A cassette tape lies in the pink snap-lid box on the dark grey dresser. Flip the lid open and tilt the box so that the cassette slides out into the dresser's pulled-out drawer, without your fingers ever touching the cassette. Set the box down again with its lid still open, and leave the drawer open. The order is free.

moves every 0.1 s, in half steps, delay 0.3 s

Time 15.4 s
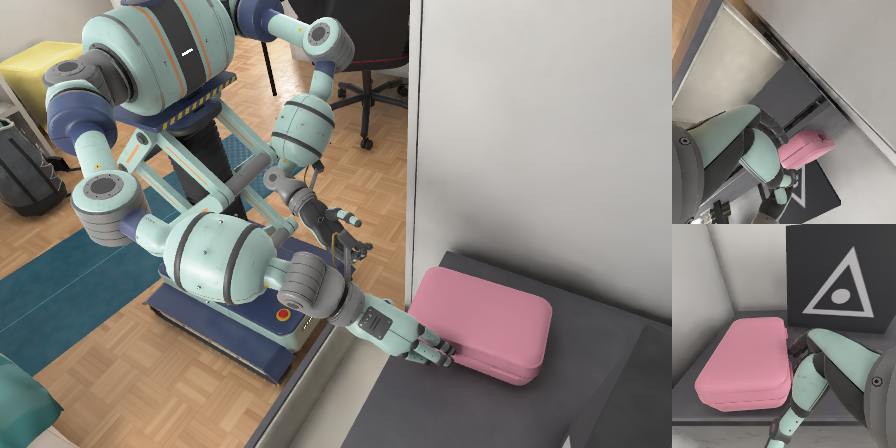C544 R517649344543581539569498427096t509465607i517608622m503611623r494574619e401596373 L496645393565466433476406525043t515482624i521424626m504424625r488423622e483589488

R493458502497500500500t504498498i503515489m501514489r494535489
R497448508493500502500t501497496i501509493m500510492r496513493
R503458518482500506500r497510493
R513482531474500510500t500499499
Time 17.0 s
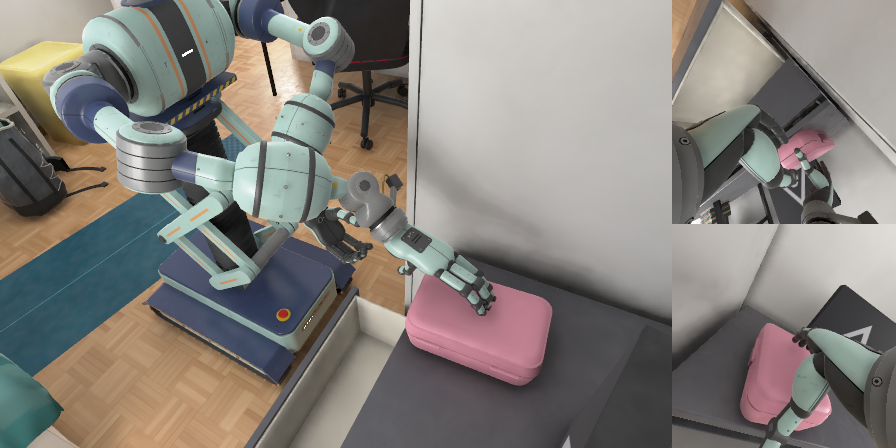C544 R531647361523596483573472438096t515464606i521630607m504631608r488631604e418582384 L496645393565466433476406525043t515482624i521424626m504424625r488423622e483589488

R493518505
R495518503
R493520502m500498501
R493522502i501498501m500497502
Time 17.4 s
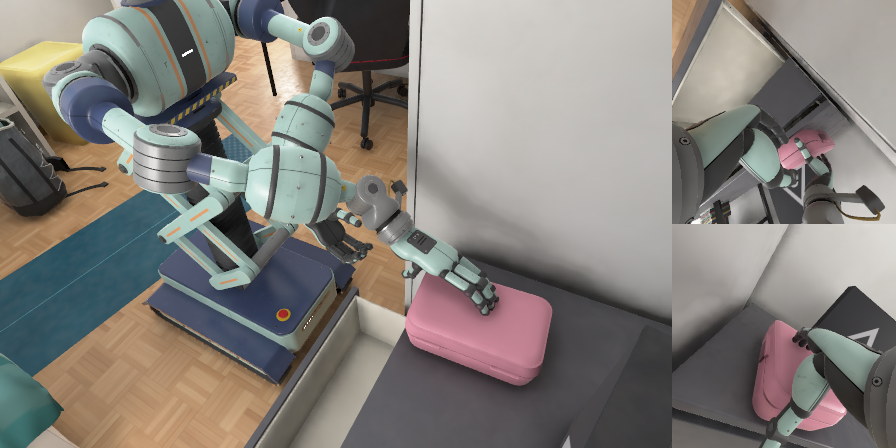C544 R533652363523596481573470439096t515464606i521630607m504631607r488631604e422585388 L496645393565466433476406525043t515482624i521424626m504424625r488423622e483589488

Ri501497502
Rm500495504
Ri501496503
Ri501495504m501494505r500499501
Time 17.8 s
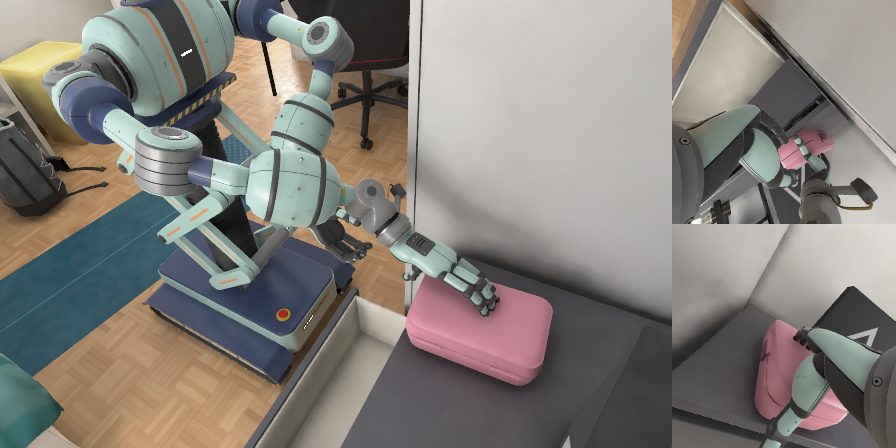C544 R533653363525595480573468439096t515464606i520632605m504633605r488632604e422587388 L495644393565466433476406525043t515482624i521424626m504424625r488423622e483589488

hold
R490524503i502495504m501493505 L499510502e504528508
R492532504m501493505 L499524504e504546511
R485536503507504508500i501494503m501492505 L501534508e506556518
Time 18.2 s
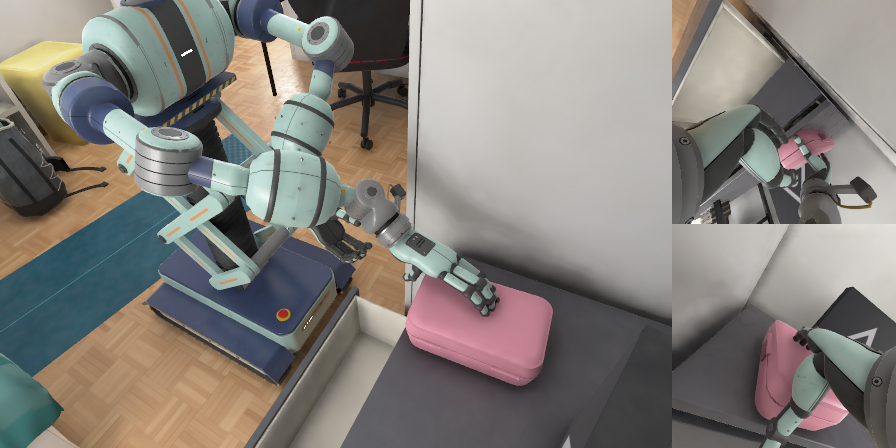C544 R533653363525594479572467439096t515464606i521631606m504633606r488631604e422587388 L495644393565466433476406525043t515482624i521424626m504424625r488423622e483589488

R476534501507510511500i501494504r499499500 L504534508e505558519
R468530498507518511500m500490506 L505528507e503546515
R461528497508526509500i499491506m498488507e516514518 Le499524507
R460528496508530509500i498490507m497487508r499497502
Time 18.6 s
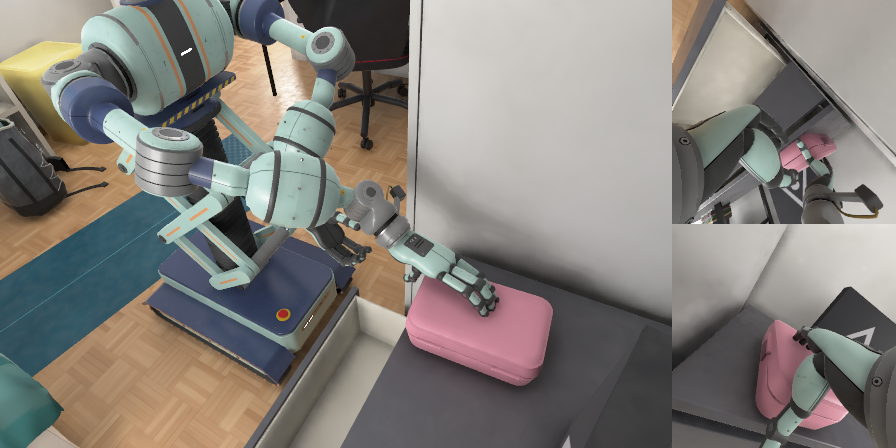C544 R533654363527594478571466438096t515464606i522633604m506635605r488632604e422588388 L495649394565466433476406525043t515482624i521424626m504424625r488423622e484596490

R461526497508532509500m496485508
R467528497508532509500i497490507m496485508
R470528496511532509500i497490507m496484508r500497502
R471528498511532509500i497489507m496483508
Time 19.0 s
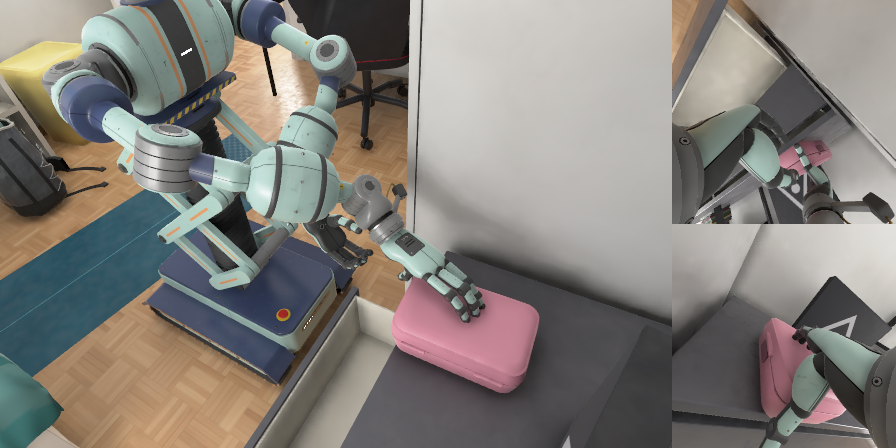C544 R528654362523594474559465427096t515464606i523632605m507635606r487632603e422586388 L496651395565465433476406525043t515482624i521424626m504424625r488423622e485601492

R473528496511534509500i497489507m495483508r501497502
R476530498512530507500m495482508
R478530498512522507500i497490507r501498502
R481530498512514507500i497490507m496482508
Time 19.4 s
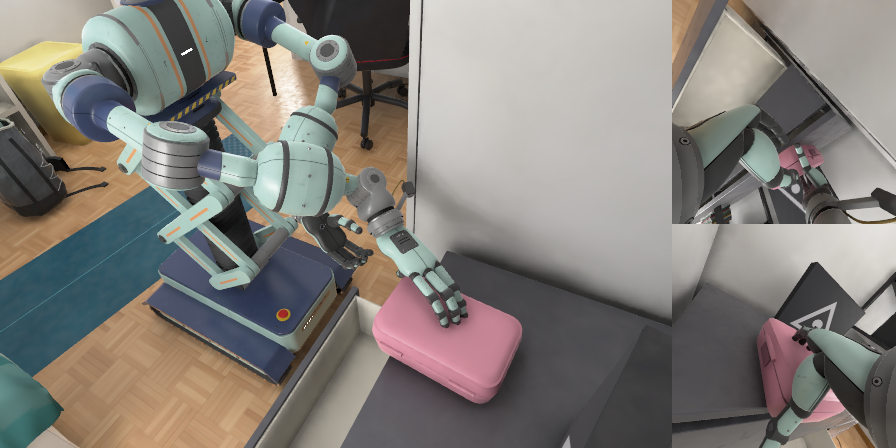C544 R524653361517594469543465417096t515464606i522631606m506634606r487631604e424587390 L496651395565465433476406525043t515482624i521424626m504424625r488423622e485601492

Rm496482508
Rm496481508r501499501
hold
R484530500513506506500
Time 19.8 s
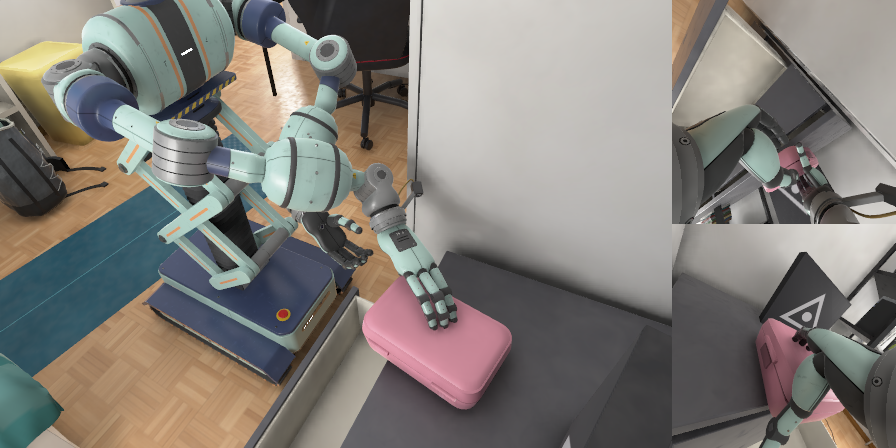C544 R522653361513594467533465413096t515464606i522630607m504632607r487630605e427588393 L496651395565465433476406525043t515482624i521424626m504424625r488423622e485601492

Ri497490506m497481508
Rm498481508
Rm498480508 L501504496
R487532500i497490506r500500499
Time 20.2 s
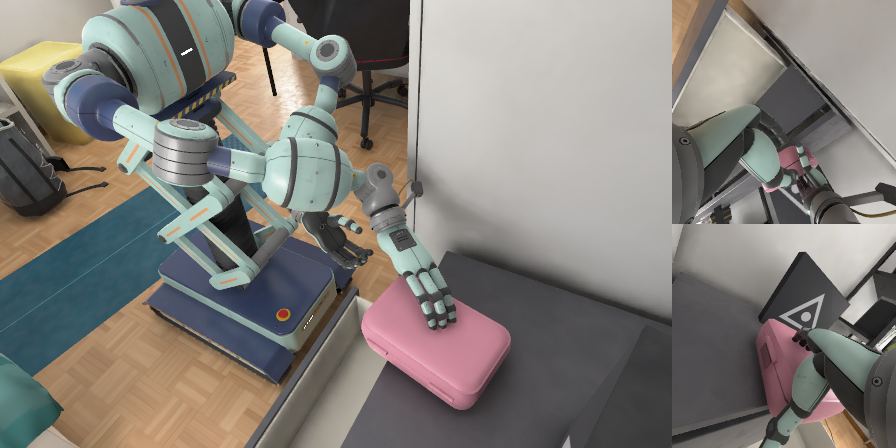C544 R522653360513593467533464413096t515464606i521630607m503632607r488630605e427588393 L496651395565465433476406525043t515482624i521424626m504424625r488423622e485601492

hold
Rm498480508
Rr500501500
Rt493503503
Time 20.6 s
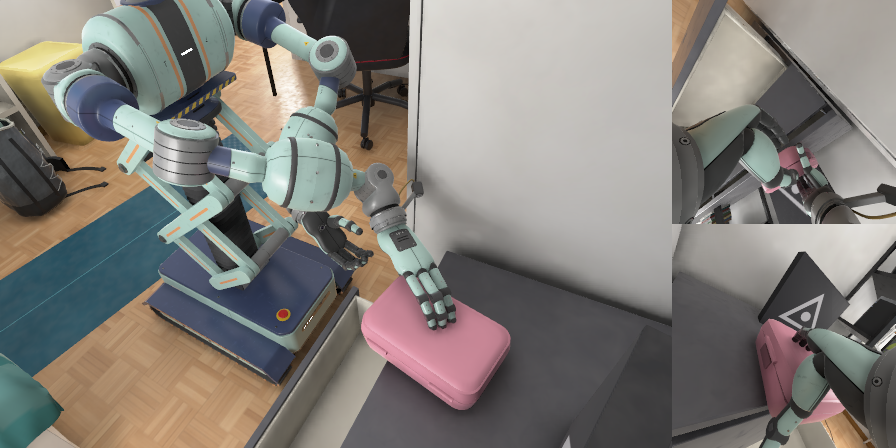C544 R522653360513593467533464412096t515464606i521629607m503631607r488630605e427588393 L496652395565465433476406525043t515482624i521424626m504424625r488423622e484601492

Rt487514510
Rt489523514
Rt490521510
Rt497526508
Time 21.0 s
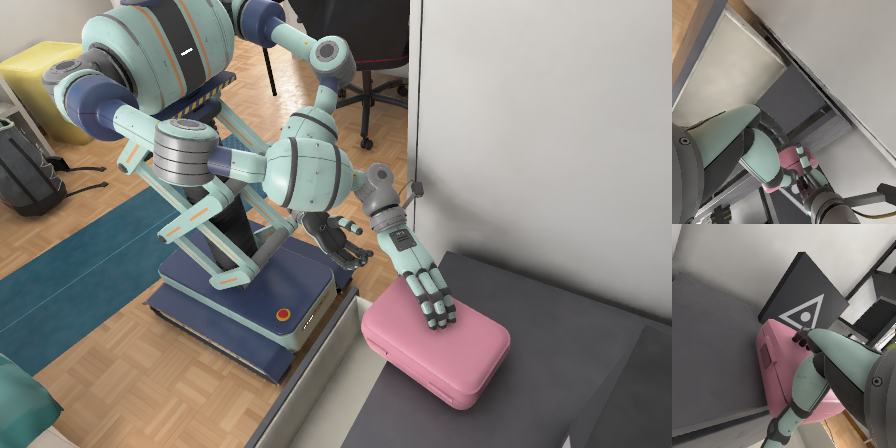C544 R522653360513593467533464413096t511466609i521629607m503631607r488631605e427588394 L496652395565465433476406525043t515482624i521424626m504424625r488423622e484601492

Rt501523505
Rt502518503
Rt499505500
Rt494498498
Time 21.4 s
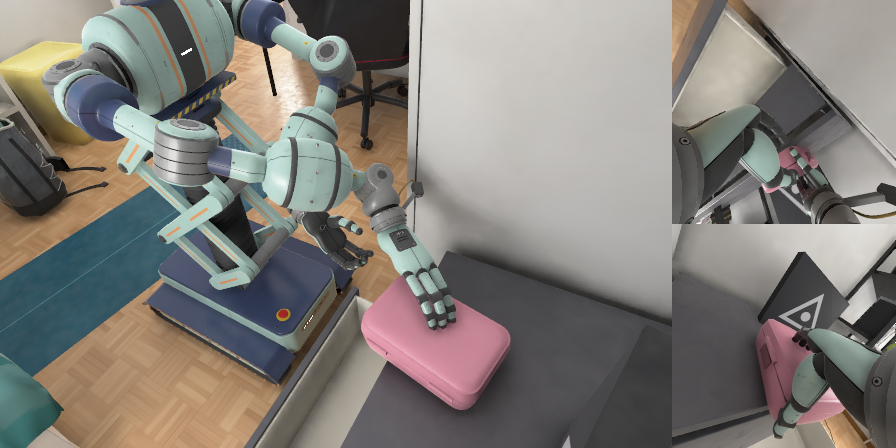C544 R522653360513593467533464413096t500496623i521629607m503631607r488631605e427588394 L496652395565465433476406525043t515482624i521424626m504424625r488423622e484601492

hold
Rt497498499
Rt501500500
Rt502500500i497490506
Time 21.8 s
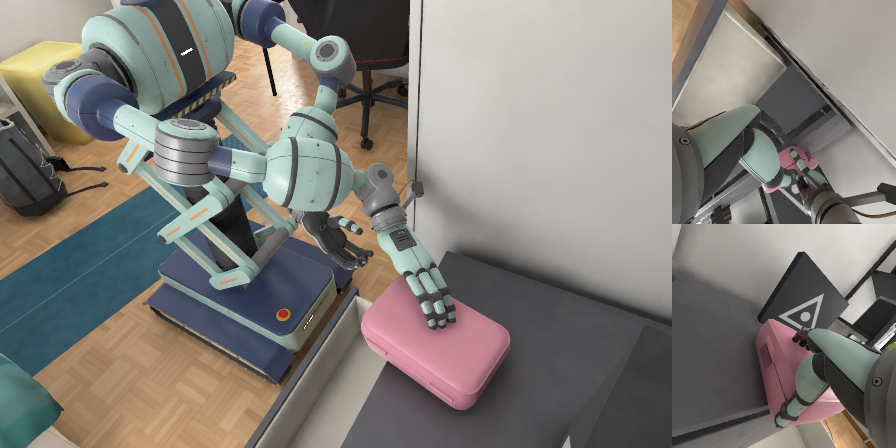C544 R522653360513593466532464412096t498499622i521630607m503631607r488631605e427588394 L496652395565465433476406525043t515482624i521424626m504424625r488423622e484601492

Rt502489498
Rt502492500
Rt505499501
Rt513512504
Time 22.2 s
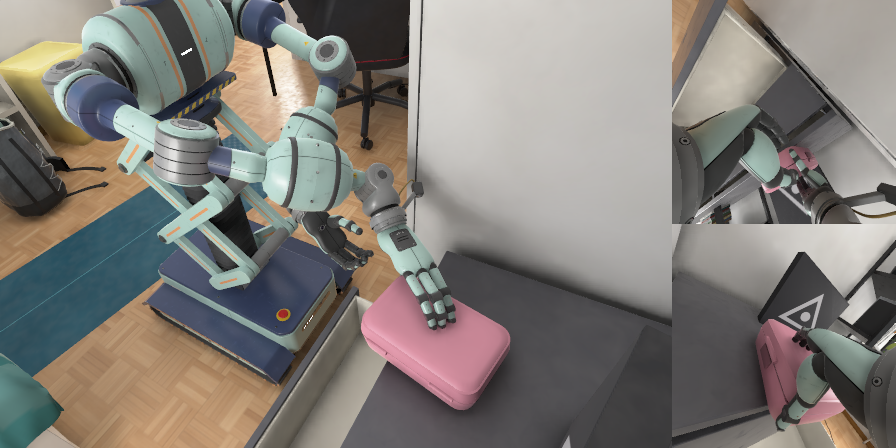C544 R522653360513593466532464413096t498497622i521629607m503631607r488631605e427588394 L496652395565465433476406525043t515482624i521424626m504424625r488423622e484601492

Rt516518504
Rt510516502
Rt505509501
Rt502497498
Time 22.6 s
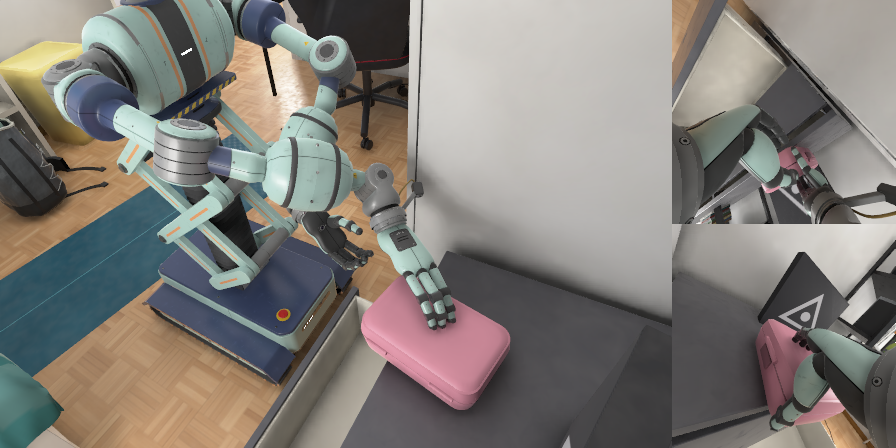C544 R522653360513593466533464413096t508498624i521629607m503631607r488631605e427588394 L496652395565465433476406525043t515482624i521424626m504424625r488423622e484601492

Rt502496498
Rt502498498
Rt503499500
Rt504505501
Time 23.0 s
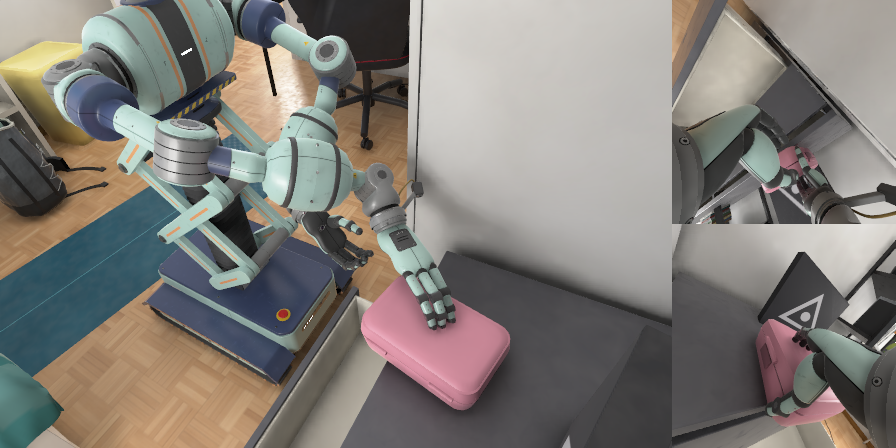C544 R522653360513593466533464413096t516505624i521629607m503631607r488631605e427588394 L496652395565465433476406525043t515482624i521424626m504424625r488423622e484601492

Rt504507502
Rt503495500
Rt503502500
Rt505515502
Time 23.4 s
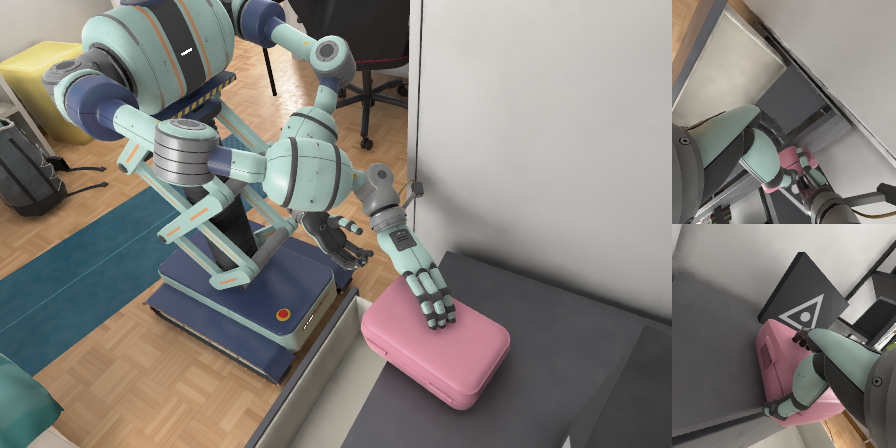C544 R522653360513593466532464413096t520506624i521629607m503631607r488631605e427588394 L496652395565465433476406525043t515482624i521424626m504424625r488423622e484601492

Rt506522502
Rt505517501
Rt503511501
Rt502502501
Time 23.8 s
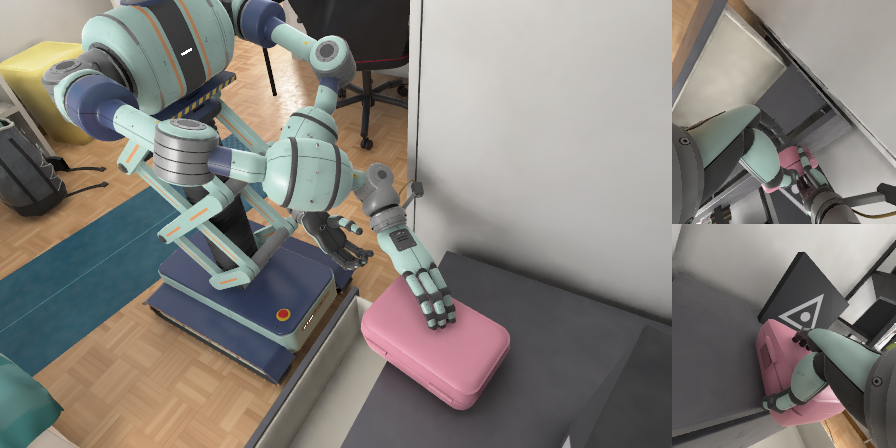C544 R522653360513593466532464413096t525513626i521629607m503631607r488631605e427588394 L496652395565465433476406525043t515482624i521424626m504424625r488423622e484601492

Rt504500500
Rt508499499
Rt505499499
Rt496500501
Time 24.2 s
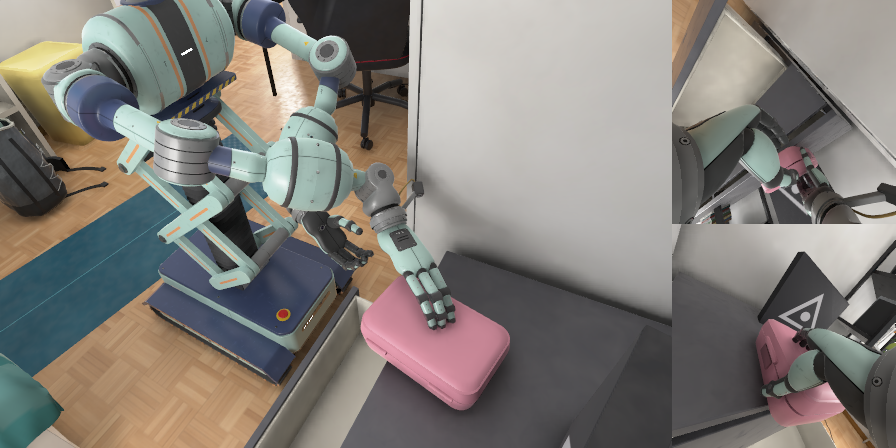C544 R522653360513593466532464412093t531523627i521629607m503631607r488631605e427588394 L496652395565465433476406525043t515482624i521424626m504424625r488423622e484601492

Rt492500501
Rt493500501
hold
R484532500515496507500t499500500
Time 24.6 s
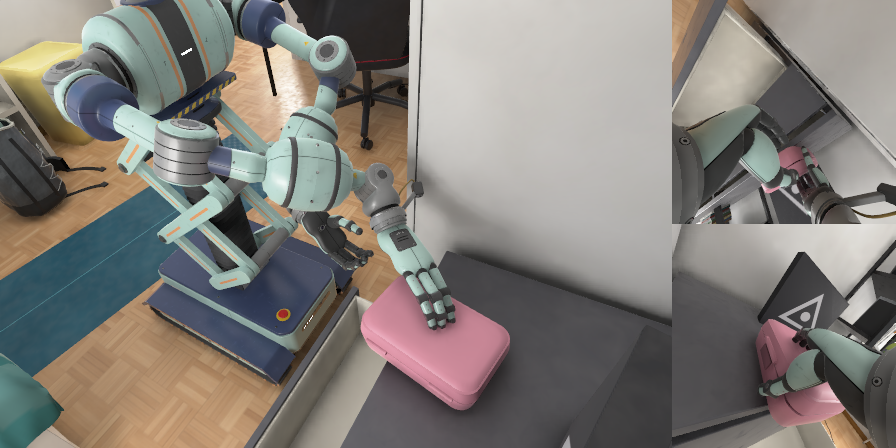C544 R522653360513593466532464413093t533522627i521629607m503631607r488631605e427588394 L496652395565465433476406525043t515482624i521424626m504424625r488423622e484601492

R479532501515488507500t502500500e495512493
R473532499515482507500t503500500
R470532499515476507500t502500500
R469532501514470508500t499500500
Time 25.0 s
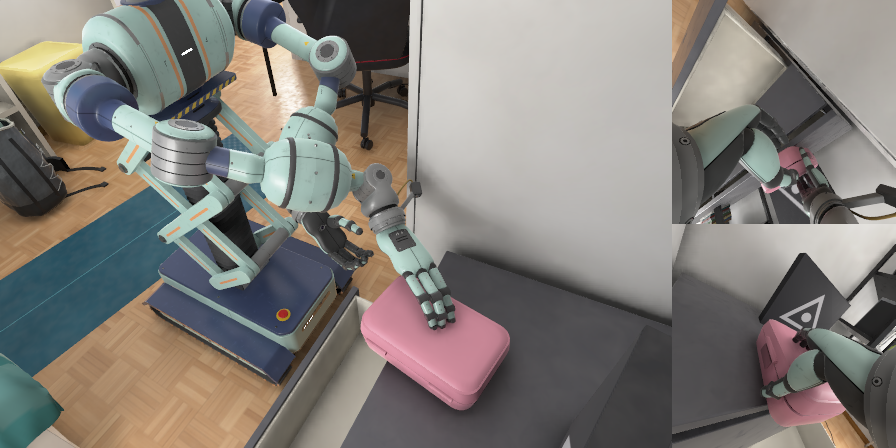C544 R522653360514593467535464414093t531522628i520629607m501631607r488631605e427588393 L496652395565465433476406525043t515482624i521424626m504424625r488423622e484601492

R470532502514468508500t492500501
R475534503514468508500
R475534503513468510500
R473534504511466512500
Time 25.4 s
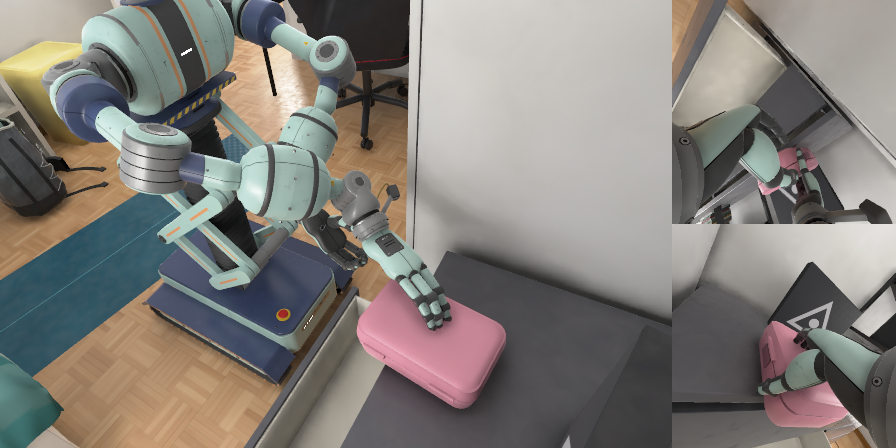C544 R518653360519593470550464421092t537523627i517629607m499630607r487631605e419584385 L496652395565465433476406525043t515482624i521424626m504424625r488423622e484601492

R473534504511466512500
R475534503511464512500e481510485
R476534501510464513500e486506492
R478534503510464513500e488506493
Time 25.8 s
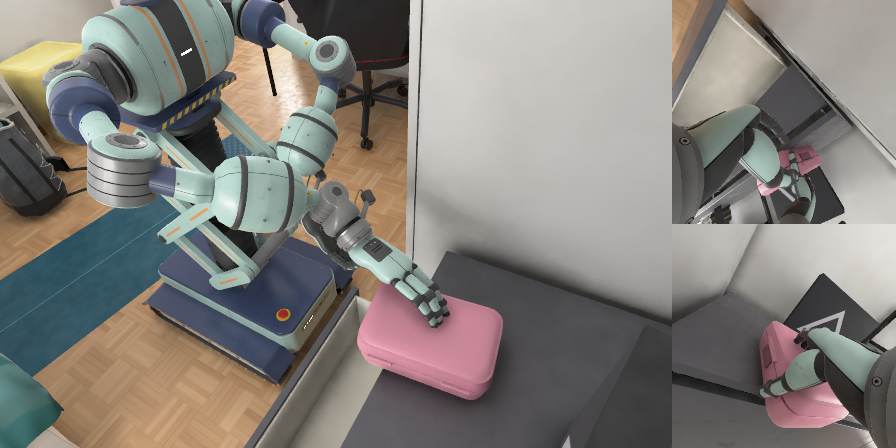C544 R515653360525593474566464434093t533521628i516629607m498630607r486631605e410583378 L496652395565465433476406525043t515482624i521424626m504424625r488423622e484601492

R478534503510466513500e495508496
R478536503510466513500e500502500
R479536504507464513500
R479538504506464515500
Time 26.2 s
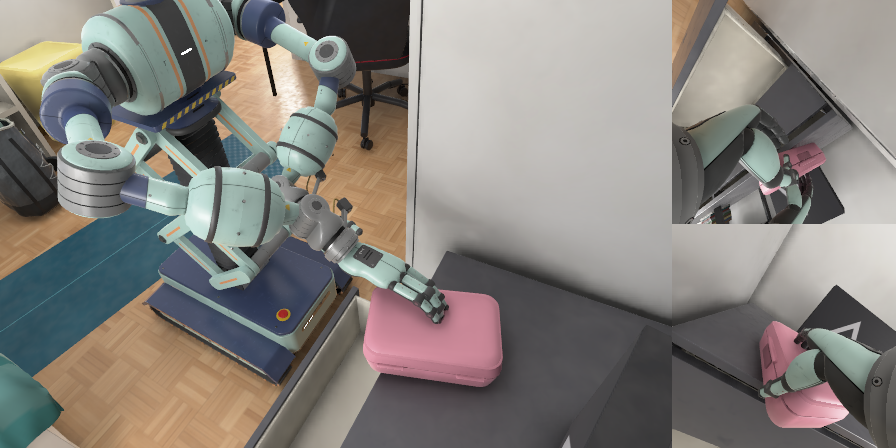C544 R513653359530593481579464450093t532521628i516629607m498630607r486631605e402582373 L496652395565465433476406525043t515482624i521424626m504424625r488423622e484601492

R481538505508464516500
R479540507506464515500
R481542508504462514500
R481542511506464515500
